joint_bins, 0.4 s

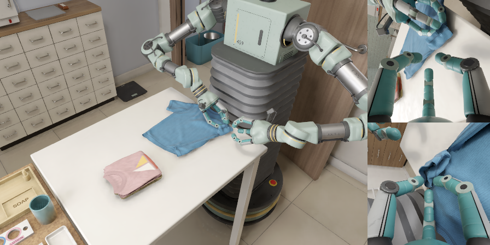R joints 56 32 -90 124 -126 48 -24, 300 71 869, -14 76 -64, 7 -64 -77, 20, tips 0 -18 146, 15 9 147, -16 9 147. L joints 23 71 -49 122 133 -47 -2, 343 173 915, 8 -88 -47, -87 17 -46, 26, tips 0 21 147, 18 -11 146, -19 -11 147. Torso joints 390. Base. Camera 1034 640 1642, -51 -57 -65, -74 67 0

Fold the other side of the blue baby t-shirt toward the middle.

128 127 128 127 127 128 129 10 128 133 128 123 125 127 132 125 128 128 128 128 128 128 128 128 47 128 128 128 128 128 128 128 128 128 128 128 128 128
